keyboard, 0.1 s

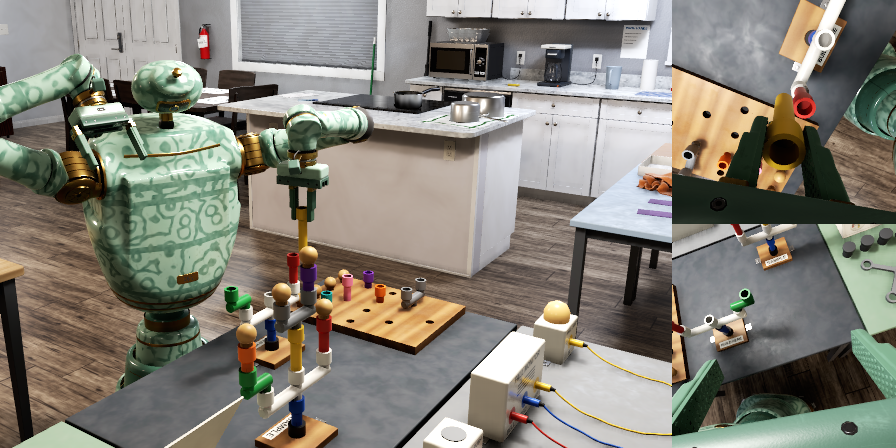R -461 322 1498, 47 78 -40, -65 0 -76, 110. L -74 474 1594, 0 100 0, -92 0 39, 29. Base. Camera 781, 0 30 95, 100 -1 0

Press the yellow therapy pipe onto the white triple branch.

L> a18 f5 s13 x10
